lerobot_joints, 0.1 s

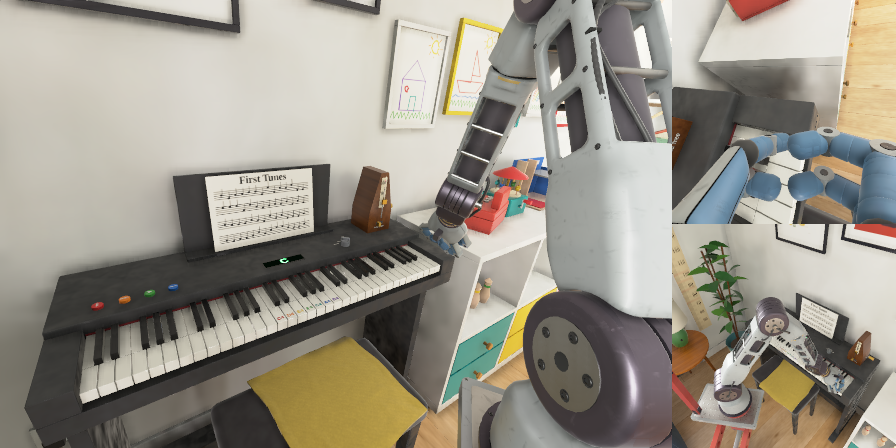R joints 68 29 129 35 -21 101, 480 -556 812, 4 -66 -75, -89 32 -33, 0, tips -1 0 147, 18 12 109, -18 11 108, -18 -11 108. Torso joints 300. Base. Camera 496 288 1189, 31 -86 -40, -93 -37 6
{"j1.pos": 68.2, "j2.pos": 28.9, "j3.pos": 128.8, "j4.pos": 34.9, "j5.pos": -21.2, "j6.pos": 100.8, "grip.pos": 0, "thumb_x.pos": -0.5, "thumb_y.pos": -0.2, "thumb_z.pos": 146.9, "index_x.pos": 18.4, "index_y.pos": 11.6, "index_z.pos": 108.5, "middle_x.pos": -18.4, "middle_y.pos": 11.3, "middle_z.pos": 108.1, "ring_x.pos": -18.4, "ring_y.pos": -11.3, "ring_z.pos": 108.1, "t1.pos": 300.3, "forward.pos": 0.0, "left.pos": 0.0, "turn_left.pos": 0.0}

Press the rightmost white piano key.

{"j1.pos": 69.8, "j2.pos": 21.8, "j3.pos": 130.9, "j4.pos": 40.9, "j5.pos": -16.8, "j6.pos": 93.0, "grip.pos": 0, "thumb_x.pos": 0.2, "thumb_y.pos": 0.2, "thumb_z.pos": 146.9, "index_x.pos": 18.4, "index_y.pos": 12.4, "index_z.pos": 108.7, "middle_x.pos": -18.4, "middle_y.pos": 11.4, "middle_z.pos": 108.0, "ring_x.pos": -18.4, "ring_y.pos": -11.4, "ring_z.pos": 108.1, "t1.pos": 300.3, "forward.pos": 0.0, "left.pos": 0.1, "turn_left.pos": 0.0}
